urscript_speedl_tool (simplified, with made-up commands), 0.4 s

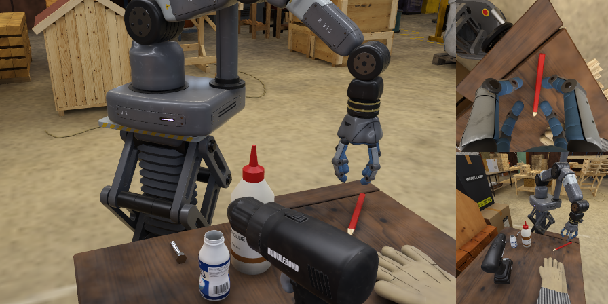R 256 392 821, -1 100 0, 44 0 -90, 42, tips 0 -28 123, 28 0 123, 0 28 123, -28 0 123. Camera 466, 0 39 92, 100 0 0

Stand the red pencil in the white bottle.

speedl(in_tool([0.049, 0.013, 0.054, 0.00, 0.01, 0.13]), a=5)
rq_move(169)
set_thumb([0.000, 0.000, 0.000])
set_index([0.000, 0.000, 0.000])
set_middle([0.000, 0.000, 0.000])
set_ring([0.000, 0.000, 0.000])
